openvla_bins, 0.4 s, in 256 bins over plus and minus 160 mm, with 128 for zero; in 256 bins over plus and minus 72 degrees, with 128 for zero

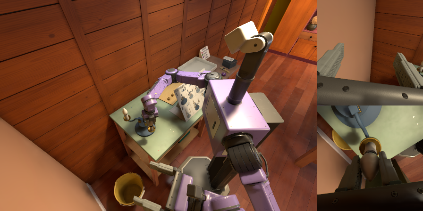R -52 117 986, 1 68 74, 95 -24 20, 34. L -34 220 422, -93 -18 32, 36 -59 72, 94. Base. Camera 1001, -4 -69 -72

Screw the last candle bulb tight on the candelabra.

128 128 128 129 185 191 85 128 128 128 128 128 128 255 128 128 128
